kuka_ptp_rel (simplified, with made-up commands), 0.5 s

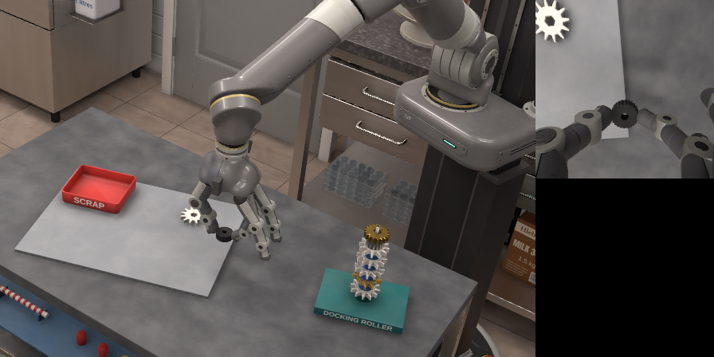R joints -11 44 -17 85 -3 64 -147, 686 -7 102, -1 0 -100, -49 87 0, 27, tips 0 -26 176, 30 95 176, 0 24 178, -30 95 176. Torso joints 840. Camera 1533 1015 1154, -56 -60 -57, -78 62 10

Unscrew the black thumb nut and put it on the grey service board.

PTP_REL {A1 3.20, A2 6.48, A3 0.13, A4 -5.22, A5 2.39, A6 -0.89, A7 3.38}
GRIP(12.0)
